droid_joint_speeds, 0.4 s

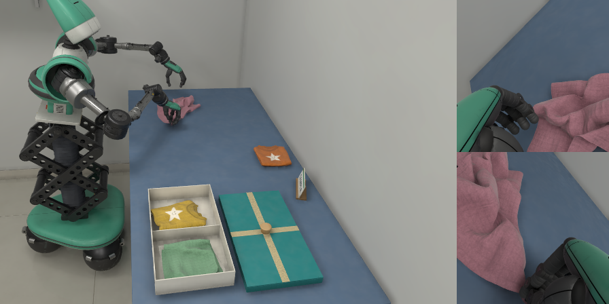R joints 67 46 -71 116 45 -66 42, 498 -63 38, 0 1 -100, 89 47 0, 0, tips 12 45 122, 21 45 124, 3 52 128, -13 47 122, -27 49 109. L joints 69 63 -58 112 58 -69 37, 551 233 111, -1 0 -100, -98 17 1, 48, tips 15 -15 124, 21 -78 125, 4 -78 125, -12 -79 121, -28 -81 109. Torso joints 210. Base. Camera 325 -1895 990, 22 82 -52, 97 -22 7

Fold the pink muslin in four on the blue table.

[0.00, 0.00, 0.00, 0.00, 0.00, 0.00, 0.00, 1.00, 0.000, 0.000, 0.000, 0.000, 0.000, 0.000, 0.000, 0.000, 0.000, 0.000, 0.000, 0.000, 0.000, 0.000, 0.000, 0.15, -0.48, -0.04, -0.60, 0.03, 0.02, -0.41, 0.50, 0.000, 0.000, 0.000, 0.000, 0.000, 0.000, 0.000, 0.000, 0.000, 0.000, 0.000, 0.000, 0.000, 0.000, 0.000, 0.000, 0.000, 0.000, 0.000]
